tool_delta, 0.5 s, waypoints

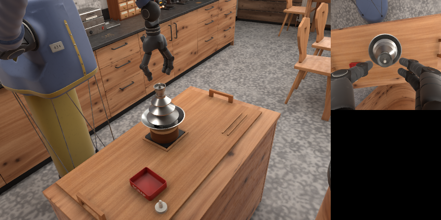R -72 489 1041, 1 100 0, 78 -1 63, 68, tips 0 -46 177, 15 44 178, -15 44 178. Base. Camera 863, -4 55 83, 100 8 0

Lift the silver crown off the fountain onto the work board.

R496496545500500500501t500499500i500501500m500501500 B500500500
